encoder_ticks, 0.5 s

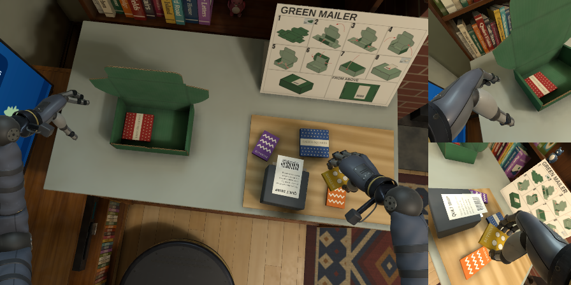R joints 68 82 -73 91 105 -52 -31, 520 -451 289, 0 -1 -100, 84 55 0, 49, tips 15 13 124, 21 78 125, 4 78 126, -13 77 122, -28 73 109. L joints 33 30 -1 94 48 -87 11, 604 294 288, -2 -34 -94, -100 7 0, 93, tips 15 8 124, 21 -98 126, 4 -102 126, -12 -103 122, -28 -100 105. Torso joints 652. Base. Camera 351 -127 1214, 24 3 -97, 11 -99 0
2823,2979,1212,3087,3237,1457,1698,49,15,13,124,21,78,125,4,78,126,-13,77,122,-28,73,109,2419,2386,2033,3114,2592,1062,2173,93,15,8,124,21,-98,126,4,-102,126,-12,-103,122,-28,-100,105,652,0,0,2048

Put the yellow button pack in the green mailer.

2894,2860,1144,3244,2901,1467,2225,35,15,32,121,21,68,124,4,71,124,-12,75,121,-27,73,109,2420,2386,2034,3114,2593,1061,2173,94,15,8,125,21,-102,125,4,-103,126,-12,-103,122,-28,-101,104,651,0,0,2048
